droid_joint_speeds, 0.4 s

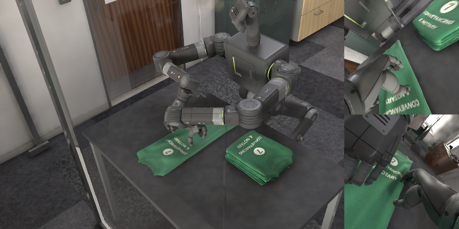R joints 91 28 -82 114 48 -89 77, 506 -37 54, 0 0 -100, 99 10 0, 58, tips 15 11 124, 21 83 125, 4 83 125, -13 84 121, -28 85 109. L joints 101 17 -94 64 123 -108 -122, 498 98 54, 0 0 -100, 99 13 0, 58, tips 15 -10 125, 21 -83 125, 4 -83 125, -13 -84 122, -28 -86 109. Torso joints 175. Base. Camera 1212 1067 1152, -41 -67 -62, -81 58 -9

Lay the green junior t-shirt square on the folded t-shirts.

[-0.07, -0.01, -0.05, 0.00, -0.11, 0.02, 0.04, 0.40, 0.000, 0.000, 0.000, 0.000, 0.000, 0.000, 0.000, 0.000, 0.000, 0.000, 0.000, 0.000, 0.000, 0.000, 0.000, -0.06, 0.01, -0.01, 0.02, -0.07, 0.07, -0.03, 0.40, 0.000, 0.000, 0.000, 0.000, 0.000, 0.000, 0.000, 0.000, 0.000, 0.000, 0.000, 0.000, 0.000, 0.000, 0.000, 0.000, 0.000, 0.000, 0.000]
